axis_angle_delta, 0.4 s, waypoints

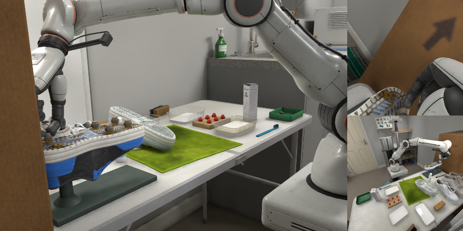R 498 534 858, 0 3 -100, -42 90 3, 2, tips 25 49 155, 26 81 156, 9 63 96, -14 59 86, -30 57 78. Base. Camera -164 844 1072, 66 -71 -24, -73 -68 -3

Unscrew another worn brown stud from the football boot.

position: -0.1 0.1 -0.1; rotation: -0.02 0.06 1.00 12.6; gripper: 0.0; thumb: 0.1 0.9 -0.4; index: 0.1 -0.7 -0.3; middle: 0.0 0.0 -0.4; ring: 0.0 0.1 -0.5; little: 0.0 0.2 -0.3
base: 0.0 0.0 0.0
